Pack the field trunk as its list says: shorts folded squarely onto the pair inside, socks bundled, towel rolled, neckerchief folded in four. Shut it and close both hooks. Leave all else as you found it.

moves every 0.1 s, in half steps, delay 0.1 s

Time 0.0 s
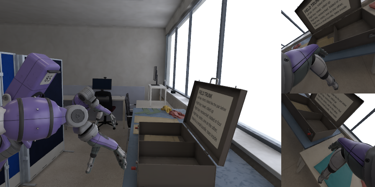C508 R473590403500600500591500542096t515488623i521606624m504606625r487607622e392540347 L449590518500600500409500458096t515512623i521394624m504394625r487393622e389584556

hold
R499496508 L496496504
R499488520 L491488509
R497478538 L485478519e480480521
R496470552 L476470528e470464528
R493462564 L469462536e459452533
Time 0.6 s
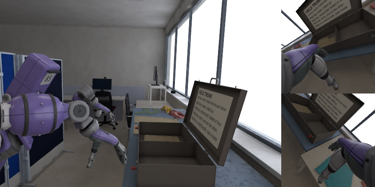C508 R472587408500600500591500542096t515488623i521606624m504606625r487607622e393538348 L447586521500600500409500458096t515512623i521394624m504394625r487393622e387582558

R493458572 L467458540e451446535
R492456578 L467456540e447448534
R494454580e516448555 L465456542e442446532
R494454580e522460550 L465456542e440448526
R494454578e535478539 L465454542e440448522
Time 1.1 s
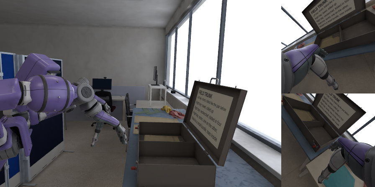C508 R471575428500600499591501542096t515488623i521606624m504606625r487607622e398526360 L438575531500600500409500458096t515512623i521394624m504394625r487393622e374569567

R492458578e544494535 L465456542e441454518
R494456576e545496537 L467454540e441456514
R495458572e545496539 L467458538e451466508
R495462564e539496537 L471464534e463480507
R497472548e530498528 L480474525
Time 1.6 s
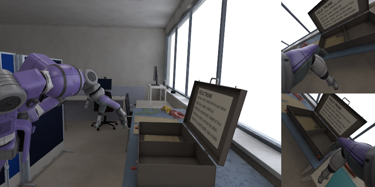C508 R469564448500600499591501542096t515488623i521606624m504606625r487607622e409522371 L429564542500600500409500458096t515512623i521394624m504394625r487393622e359557571

R498482532e518498521 L487480517
R499490518e509498513 L491488509
R499496508
hold
L500500500
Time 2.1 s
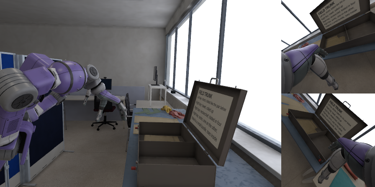C508 R469560454500600500591500542096t515488623i521606624m504606625r487607622e414521376 L427560545500600500409500458096t515512623i521394624m504394625r487393622e356556572

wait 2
B501502499
B502505498
B503507497
B504509497
B504511496
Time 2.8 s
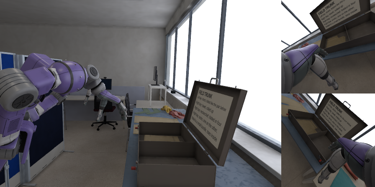C508 R469560456500600500591500541096t515488623i521606624m504606625r487607622e413521378 L427560547500600500409500459096t515512623i521394624m504394625r487393622e356556574

B505513495
B506516494
B508518494
R500500502 B508519493
B509521492
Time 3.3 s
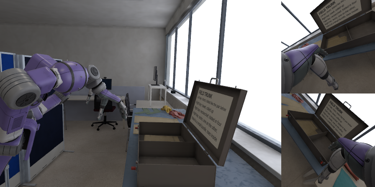C508 R468560462500600500592500540096t515488623i521606624m504606625r487607622e412521384 L429560553500600500408500460096t515512623i521394624m504394625r487393622e358556581

B510524491
B511526490
B511527490
B512528490
B513530488
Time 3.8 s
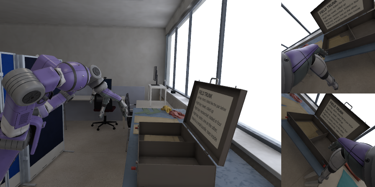C508 R468560471500600500593500536096t515488623i521606624m504606625r487607622e409521395 L432560564500600500407500463096t515512623i521394624m504394625r487393622e362556594

B513532488
B514533487
B514534487
B515535487
B516537486
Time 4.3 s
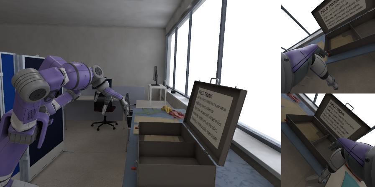C508 R469560484500600500595500532096t515488623i521606624m504606625r487607622e406521410 L437560578500600500405500468096t515512623i521394624m504394625r487393622e368556611

B516538486
B516539485
B516539486
B517540485
B517540485
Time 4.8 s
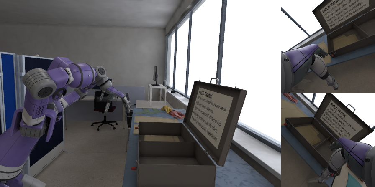C508 R470560499500600500596500527096t515488623i521606624m504606625r487607622e404521429 L443560595500600500404500473096t515512623i521394624m504394625r487393622e377556631

B517540484
B517541484
B518542484
B517541485
B518542485
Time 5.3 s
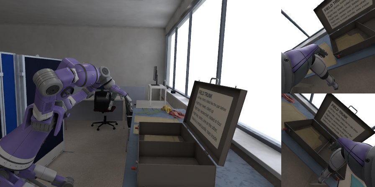C508 R472560515500600500598500521096t515488623i521606624m504606625r487607622e402521448 L451560612500600500402500479096t515512623i521394624m504394625r487393622e387556652

B517541485
B517541485
B517540484
B517539485
B517539485
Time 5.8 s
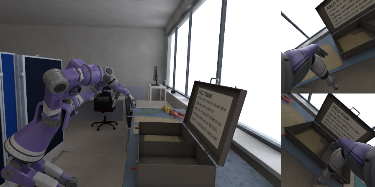C508 R476560530500600500599500516096t515488623i521606624m504606625r487607622e402521468 L460560629500600500401500484096t515512623i521394624m504394625r487393622e398556672

B516539485
B516538486
B516537486
B515535487
B514534487
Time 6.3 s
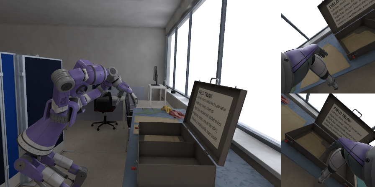C508 R479560544500600500599500510096t515488623i521606624m504606625r487607622e402521486 L469560644500600500401500489096t515512623i521394624m504394625r487393622e409556691

B513533488
B513531488
B512529489
B512528489
B511527490
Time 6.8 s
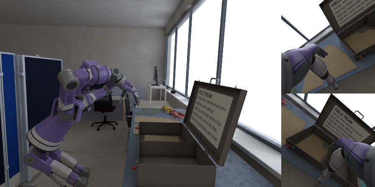C508 R483560556500600500600500506096t515488623i521606624m504606625r487607622e403521502 L477560656500600500400500494096t515512623i521394624m504394625r487393622e420556705

B511525491
B510523492
B509521492
B507519493
B506517494
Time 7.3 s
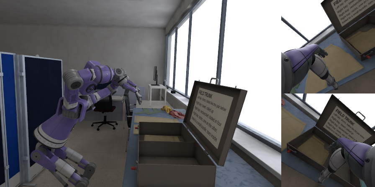C508 R486560564500600500600500503096t515488623i521606624m504606625r487607622e405521513 L483560664500600500400500497096t515512623i521394624m504394625r487393622e428556716

B506515494
B506513495
B505510496
B503508497
B502506498
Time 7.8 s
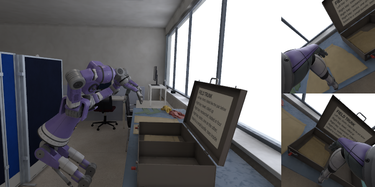C508 R488560569500600500600500501096t515488623i521606624m504606625r487607622e406521520 L487560669500600500400500499096t515512623i521394624m504394625r487393622e433556723

B501504499
hold
hold
hold
hold
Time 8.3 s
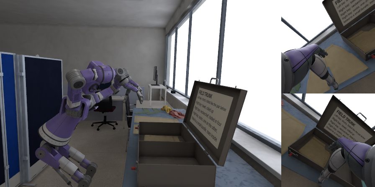C508 R488560570500600500600500501096t515488623i521606624m504606625r487607622e406521522 L487560670500600500400500499096t515512623i521394624m504394625r487393622e434556724

hold
hold
B505503505
B513508514
B522514525
B530520535
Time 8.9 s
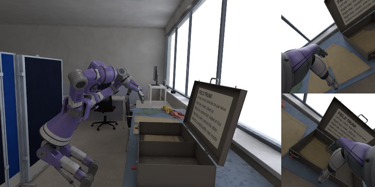C508 R492560575500600500600500503096t515488623i521606624m504606625r487607622e410521524 L489560675500600500400500496096t515512623i521394624m504394625r487393622e434556727

B538525544
B545530552
B550533557
B554536562
B556538565
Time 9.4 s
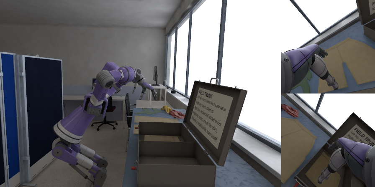C508 R520560615500600500598500521096t515488623i521606624m504606625r487607622e445521548 L499560713500600500402500479096t515512623i521394624m504394625r487393622e435556752

B557540567
B556539565
B555538564
B551535560
B547532555
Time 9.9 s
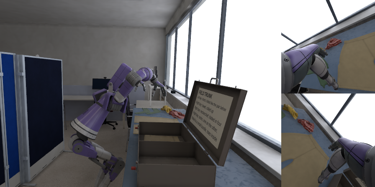C508 R545560676500600499590501544096t515488623i521606624m504606625r487607622e488521592 L500560766500600500410500456096t515512623i521394624m504394625r487393622e430556788

B541527547
B534522540
B526516530
B518511521
B509505510
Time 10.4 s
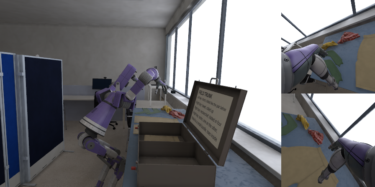C508 R552560716500600499582501557096t515488623i521606624m504606625r487607622e511521628 L495560798500600500418500443096t515512623i521394624m504394625r487393622e421556811

hold
hold
hold
hold
hold
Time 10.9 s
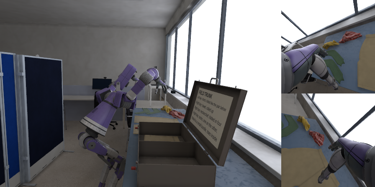C508 R552560718500600500582500558096t515488623i521606624m504606625r487607622e513521631 L494560799500600500419500442096t515512623i521394624m504394625r487393622e420556813

hold
hold
R504506502500498500500t500504501i500497501m500496500r500496500 L500506498500506500500t500497501i500503501m500504500r500504500
R510512507500496500500t500509501i500491501m500491500r500491500 L500512496500512500500t500491501i500509501m500509500r500510500
R513520511500494500500t500511501i500489501m500488500r500488500 L499520492500518500500t500488501i500511501m500512500r500512500
R517524513500492500500t500513500i500488500m500488500r500488500 L499524490500524500500t500488500i500512500m500512500r500512500
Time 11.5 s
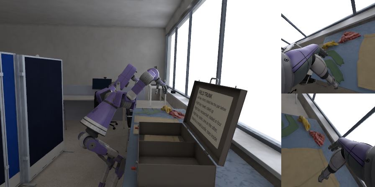C508 R553562719500600500581500559095t515492624i521602625m504602625r488602622e514522632 L494561799500600500416500445096t515509624i521398625m504398625r488398622e419557814

R521530516500492500500t500512500i500489500m500488500r500488500 L499528488500530500500t500489500i500511500m500512500r500512500
R525532516500490500500t500512500i500489500m500488500r500488500 L499532488500532500500t500488500i500511500m500512500r500512500
R525532516500490500500t500507500i500489500m500489500r500489500 L499534488498532500500t500497500i500506500m500507500r500507500
R525532518502490500500t500506500i500496500m500495500r500495500 L499534486498534500500t500489500i500504500m500502500r500504500
R523532518502490500500t500504500i500496500m500496500r500497500 L499532486500532500500t500499500m500502500r500502500
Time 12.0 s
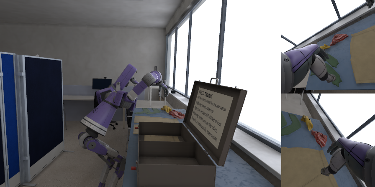C508 R559569723500600499576501566058t515510624i521583626m504583625r488583622e519525635 L494569796500600500405500469060t515491624i521416626m504416625r488416622e415563816

R525534518500490498500t500508500i500496500 L499534486500532500500t500496500i500504500m500504500r500504500
R525534518500490498500t500501500i500498500 L499534488500534500500t500493500i500505500m500503500r500503500
R523534518500490500500t500505500i500496500m500498500 L499534486498534500500t501478497i500513499m500506499
R523534518500490500500t500498500i500501500m500500499 L499534486498534500500t500498500i500502500m500501500e484516503
R525532518500490500500m500501500 L499532486500532500500t500506500i500498500
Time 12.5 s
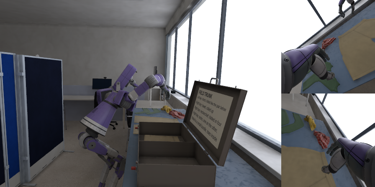C508 R565578728500600500569501572048t515516624i521578626m504579625r488580622e524529639 L494578792500600500400500500043t515480624i521423625m504420625r488420622e411570817

R525532516500490500500m500501500 L499532488500532500500
R525534516502490500500 L499534488500534500500i500497500
R523534518502490500500 L499532488500534500500
R523534518500490500500 L499532486500532500500
R523532518500490498500 L499534486498532500500
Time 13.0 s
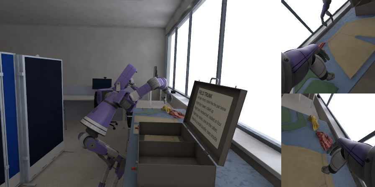C508 R572587732499600500562501579050t515514624i521579626m504580625r488580622e530534643 L493587789500600500405500531050t515486624i521421625m504420625r488420622e409574817

R525534518500490498500 L499534486498534500500
R525532518500490500500 L499532488500534500500
R525534516500490500500 L499534486500534500500
R525532518502488500500 L499534486500532500500
R525532518502490500500 L499534486500532500500
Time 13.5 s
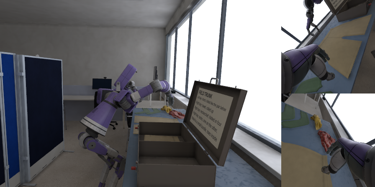C508 R578596737500600499554501584050t515514624i521579626m504580625r488580622e535539649 L493596785501600500419500558050t515486624i521421625m504420625r488420622e411580817

R523534516500490500500 L499532486500532502500
R523536516500490498500 L499534486500534502500
R525534518500490498500 L499534488500532500500e514512499
R525532518500490500500 L499534486500534500500e514510499
R525534518500490500500 L499532486500534500500
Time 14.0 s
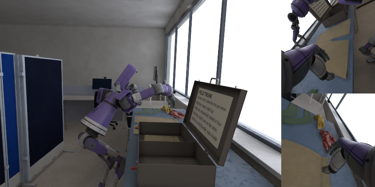C508 R585605741500600500546500589050t515514624i521579626m504580625r488580622e539547655 L493605781500600500439500580050t515486624i521421625m504420625r488420622e414584817

R525534518502490500500 L499534486500534500500
R525534518502490500500 L499534486500534500500
R523532518500490500500 L499532488500532500500
R521530516500490498500 L499528488500528500500
R517524511500492498500 L499524490500524500500
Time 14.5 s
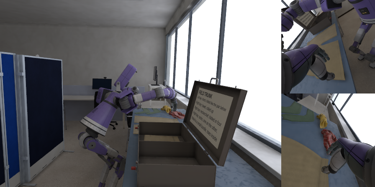C508 R591613746499600500537500593050t515514624i521579626m504580625r488580622e543556662 L493613778500600500467500594050t515486624i521421625m504420625r488420622e420588816

R514518507500496500500 L499518492500518500500
R510512507500498500500 L498512496500512500500
R504506504 L500506498
hold
hold
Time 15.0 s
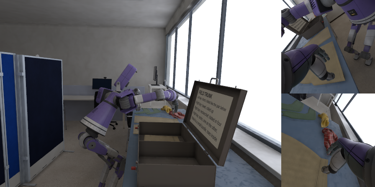C508 R594618748500600500533500594050t515514624i521579626m504580625r488580622e544560666 L492618776500600500481500598050t515486624i521421625m504420625r488420622e423591815

hold
R502520500 L500520500
R502538498500498500500 L502540500
R502548498 L502550500
R504546498 L502546500
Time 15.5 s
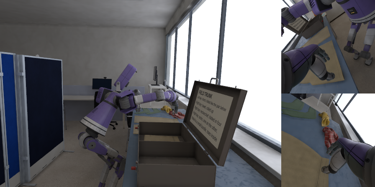C508 R594622748500600500532500595050t515514624i521579626m504580625r488580622e544562666 L492622776500600500481500598050t515486624i521421625m504420625r488420622e422593815

R502546498 L502546500502500500500
R502544500 L502544500e498510498
R502528500 L502528500
R500510500 L500510502500500500500
hold
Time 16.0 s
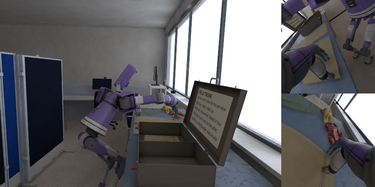C508 R595633748500600500532500595050t515514624i521579626m504580625r488580622e545568667 L493633776500600500481500598050t515486624i521421625m504420625r488420622e421596815

L500500500
hold
R500504500 L500502500
R500506500 L500506500
R500508500 L500508500
R500508500 L500506500
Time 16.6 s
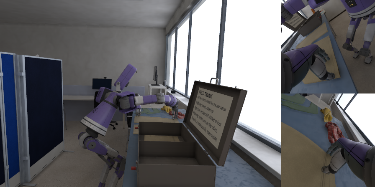C508 R595633748500600500532500595050t515514624i521579626m504580625r488580622e545568667 L493633776500600500481500598050t515486624i521421625m504420625r488420622e421597814

R500508500 L500506500
R500508500 L500506500
R500508500 L500508500
R500508500 L500508500
R500506500 L500506500
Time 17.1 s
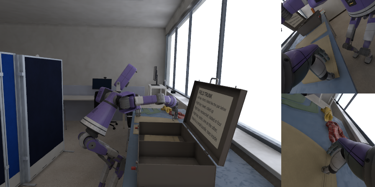C508 R595635748500600500532500595050t515514624i521579626m504580625r488580622e546569667 L493635776500600500481500598050t515486624i521421625m504420625r488420622e421597814

R500506500 L500506500
R500508500 L500506500
R500508500 L500506500
L500504500
R500504500
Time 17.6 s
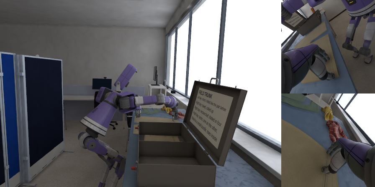C508 R595637748500600500532500595050t515514624i521579626m504579625r488580622e546570668 L493637776500600500481500598050t515486624i521421625m504420625r488420622e421598814

hold
hold
L500504500
R500506500
R500508500m500500501 L500506500
Ri500501500
hold
R500510498
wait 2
Rt500501500 L500508500
Li500499500m500500501
Rt500504500i500498500m500499500r500495500 L500506500t500496500i500502500r500505500
R500510496t501513498i500493499m500496499r500493500 L500506498t500488499i500506500m500503500r500506500
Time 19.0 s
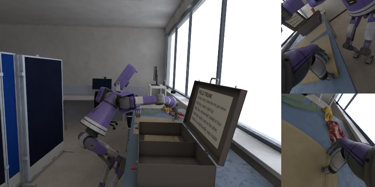C508 R595637748500600501532499595050t515514624i521579625m504579625r488580622e546571667 L493637776500600500481500598049t515486624i521422625m504421625r488420622e421598814

R498510494t501524496i500487498m500493499 L502506496t501477496i500512499m500506499
R498510494t503536490i499480496m500489498r500496500 L502506496t503467490i500520496m500510498r500504500
R498508496t503532489i499481495m500488498r500495500 L500506498t503471490i500520495m500511498r500505500
R498508494t501516494i500487497m500490499r500493500 L500506498t501486496i500513497m500508499r500507500
R498506494t499499502i500495500m500495501r500492500 L500504496t499501502i500505499r500508500
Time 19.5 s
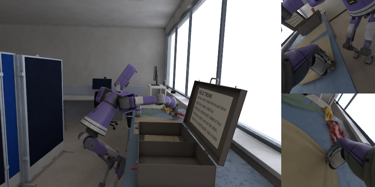C508 R595638747500600500532500595002t518547617i520561622m504566622r488570622e546570667 L493637775500600500481500598005t517455617i521436623m504432623r488429622e421599814

R498508494t499493504i500498501r500493500 L500506496t499506503i500504500m500502501r500507500
R499508492t499492504i500499501m500500501r500496500 L500506496t500505502i500501500m500500501r500504500
R499510492t499489504i500503501m500503501r500501500 L500506496t499509503i500497501m500498501r500499500
R499510492t499487504i501505502m500503502r500503500 L500506496t499512504i500495502m500497502r500497500
R499510492t499488503i501506501m500503502r500504500 L500506494t499512503i500494502
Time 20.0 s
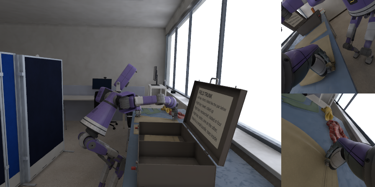C508 R594637746500600501532499595010t516537622i520561624m504564624r488564622e546570665 L493638774500600500481500598010t516463621i521439623m504436623r488435622e422599814

R499512492i501503502m500500502r500501500 L502506494t500506502i500494502m500497502r500502500
R499512492t499493502i500503501r500499500 L502508496t501497500i500499501m500499501r500504500
R499512492t499497501i500501501m500500501r500496500 L502508498t501485496i500505499m500502499
R499512492t500510498i500495498m500498499r500494500 L502508496t503473490i499512496m500506498
R499512492t502522493i499488496m500494498 L502506496t504470485i499516494m500508497r500501500
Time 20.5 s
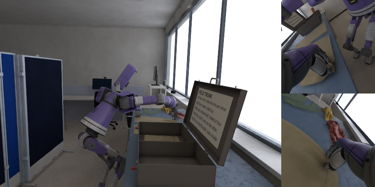C508 R594637745501600501532499595020t515530624i521565626m504565625r488564622e546570664 L494637773500600500481500598008t516460621i521439624m504436624r488437622e422599814

R499512492t504533486i499482493m500491496 L502504496t503477488i499514495m500507498r500502500
R499508492t504528486i499484494m500492497 L502506496m500506498
R499508492i500485494m500493498r500499500 L500506494i500515495m501506499r500502500
R499508492r500498500 L500506494t504478488i500516494m501507498r500502500
R499510492t503522488i499483494m500493498 L502506494t504477488i500517494r500502500
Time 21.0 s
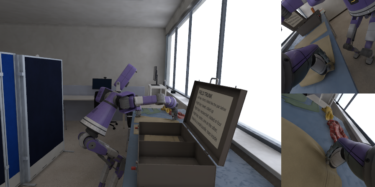C508 R593637744500600501532499595000t516546620i521559624m504560623r488560622e546569662 L494637771500600500481500598000t516455620i520440623m504440623r488439622e423599814

Rt503522488m500492498r500497500 Lm500507498r500502500
Ri499482493 Lt504476487r500502500
Rt504524487i500481492m501492497r500497500 Lt504475487i500518493m500507497r500502500
Rm501492497 Lm500507497r500502500
L500506498
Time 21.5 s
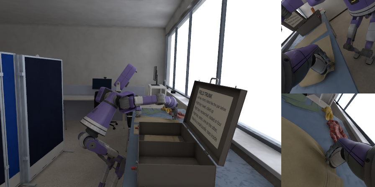C508 R593637743500600501532499595000t516545620i521558624m504558624r488556622e546569662 L494637771500600500481500598000t516455621i521440624m504441624r488442622e423599814

Lt503474486i498519493m501508497r500502500
Rt503525486i499481492r500499500 L500506500
Rm500491496
Li501520492m500509496r500502499
Ri497481492 Lt505473485
R498512498r500499500
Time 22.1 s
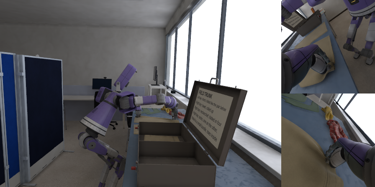C508 R593637743500600501532499595000t516546621i523557624m504558624r488555622e546569662 L494637771500600500481500598000t516455621i521441625m504442624r487443622e423599814

hold
Rt504526486
hold
Ri497481492 L500504500
R498508498 L500498498
R498504498m501490496r500499500 L500488494r500502500
R500498496t504526485 L501474492
R500492496i497480491 L501462490
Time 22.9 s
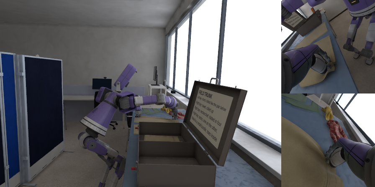C508 R593637743500600500532500595000t515546621i523557625m504558624r488554622e546569661 L494636770500600500481500598000t517455621i523441625m504442624r487444622e423599814

R500484496r500499500 L499456488
R500480498t504527485 L501456486
R500482498m500489496 L501456486
R500482496 L501456484
R500482496m501489495r500499500 L499458480i497520492
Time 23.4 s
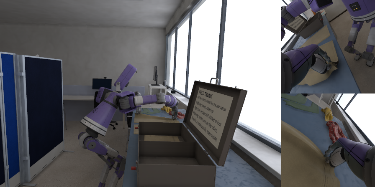C508 R593633742500600500532500595000t515547621i526555625m504558625r488553622e545567661 L494625767500600500481500598000t517455621i523441625m504442624r487445622e426595814

R500482496t504527485m501489495 L500458474m501510496
R500484494 L500462470
R500484494498502502500 L500466470t502472484i495520491r500501500e518480499
R498484494t505527484i493481491r500499500 L500468466498500502500e522478498
R498484496500500500500 L501468464
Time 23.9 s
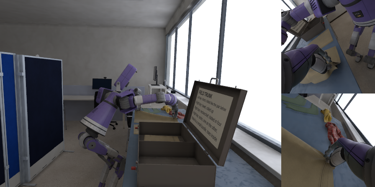C508 R593629741499600499533501594000t515547621i526555625m503557625r488552622e545564659 L494615760500600501481499598000t518455622i525442625m505442625r487446622e431591814

R500488494 L501470464
R500488494t505527484i493483492 L501470464
R500486494 L501470464
R500486494i494482491 L501470464m500510495
R501486492i498480491 L501470464
